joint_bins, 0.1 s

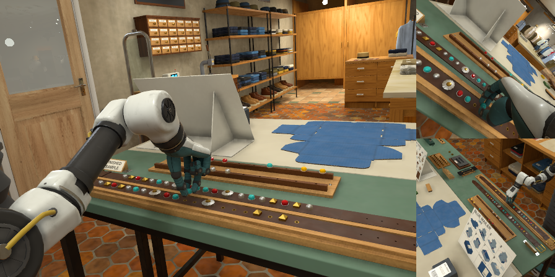R joints -7 25 123 20 -76 10, 405 -303 52, 0 0 -100, 100 6 0, 7, tips 15 34 124, 24 56 125, 6 57 125, -10 42 58, -22 41 53. Torso joints 418. Base. Camera -109 -705 343, 81 53 -27, 52 -85 -10

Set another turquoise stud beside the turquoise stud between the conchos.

129 119 127 122 126 123 0 128 128 128 128 128 128 128 128 128 128 128 128 128 128 128 128 128 128 128
